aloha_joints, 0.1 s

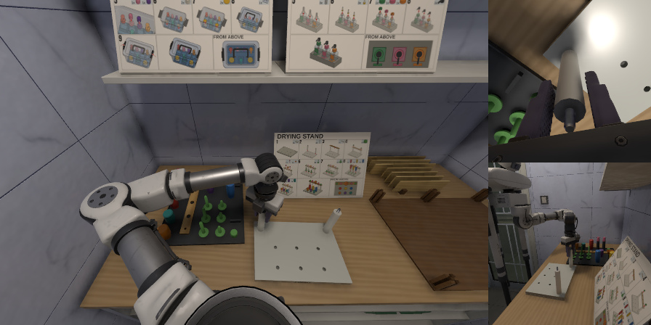R joints -56 91 86 133 87 92 138, 582 -66 114, 0 0 -100, -58 -82 0, 33. Torso joints 633. Base. Camera 255 -1 634, 76 -1 -65, -1 -100 0
[-0.975, 1.591, 1.507, 2.329, 1.512, 1.601, 2.403, 0.30, 0.633, 0.000, 0.000, 0.000]

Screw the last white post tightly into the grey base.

[-0.976, 1.608, 1.514, 2.330, 1.506, 1.584, 1.950, 0.30, 0.633, 0.000, 0.000, 0.000]
